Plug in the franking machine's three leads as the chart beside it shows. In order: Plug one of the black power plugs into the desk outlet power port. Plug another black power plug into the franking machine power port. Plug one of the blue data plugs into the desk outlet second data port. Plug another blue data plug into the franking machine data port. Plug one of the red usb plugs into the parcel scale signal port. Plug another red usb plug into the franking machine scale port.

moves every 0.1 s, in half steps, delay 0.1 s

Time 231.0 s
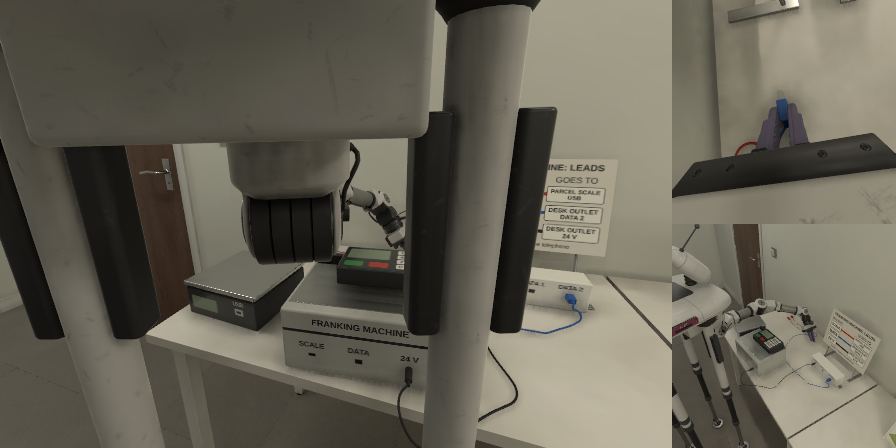C517 R568610495555582484472500404013e491536430

R505418481500504503500
R509424456503510505500
R512442430505514509500
R518466407507520513500
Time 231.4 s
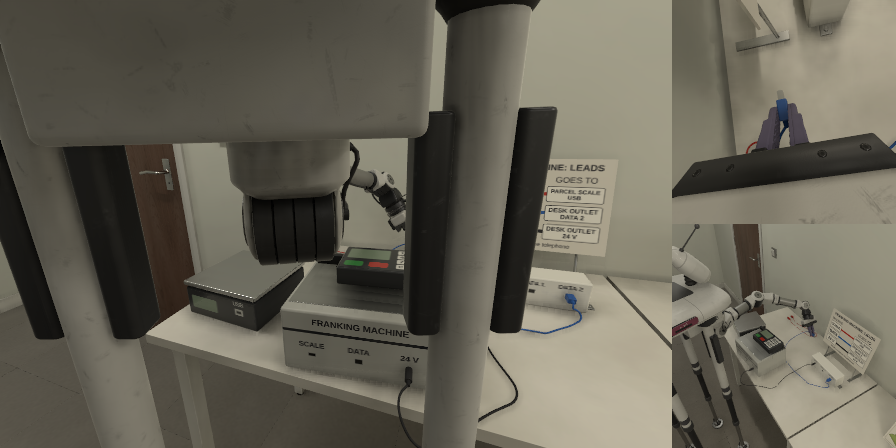C517 R569594488552584484468501405013e485523430

R521484389508522516500
R520494384508524516500
R520496384509524515500
R522496385509524515500e510450487
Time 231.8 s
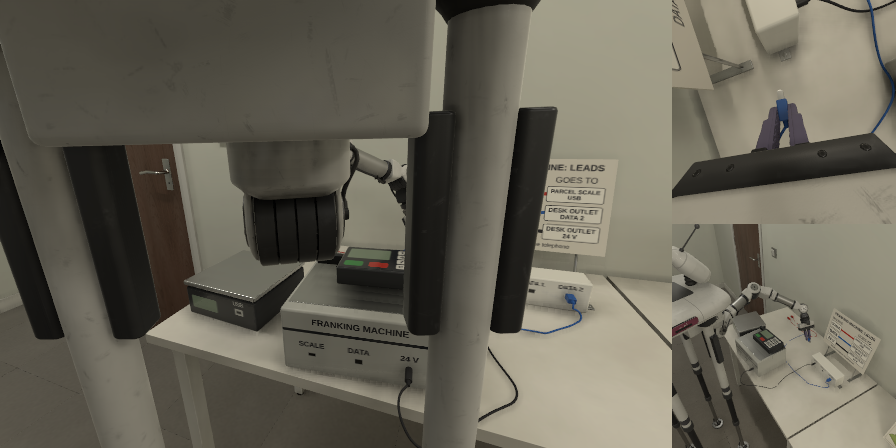C517 R574591466539590482453503412013e482508428

R525496382509526517500e513470493
R529498383509526517500e521490499
R538502384509524517500e532502502
R545506388509522515500e549504503
